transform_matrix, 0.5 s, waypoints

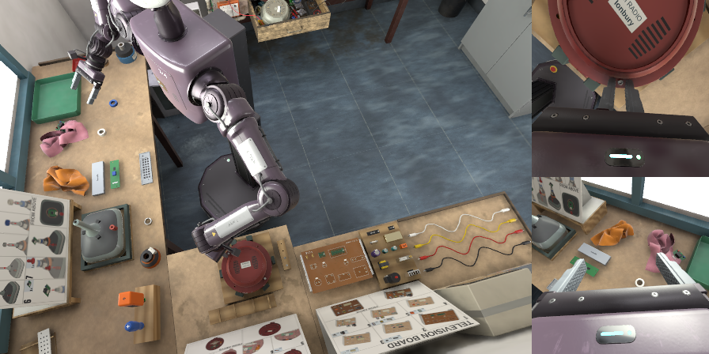R 347 -439 305, 82 7 -57, 9 -100 0, 110. L 327 414 72, -4 14 -99, 97 23 -1, 15. Base. Camera 339 710 1255, -26 -33 -91, -73 69 -3
right matrix: 0.571 0.088 0.817 0.347 0.051 -0.996 0.072 -0.439 0.820 0.001 -0.573 0.305; gripper: 0.110
left matrix: -0.229 0.973 -0.039 0.327 0.963 0.233 0.138 0.414 0.143 -0.006 -0.990 0.072; gripper: 0.015
base: 0.000 0.000 0.000

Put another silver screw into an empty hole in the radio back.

right matrix: 0.571 0.088 0.817 0.347 0.052 -0.996 0.071 -0.439 0.820 0.002 -0.573 0.305
left matrix: -0.195 0.980 -0.034 0.318 0.970 0.198 0.139 0.424 0.143 -0.006 -0.990 0.127
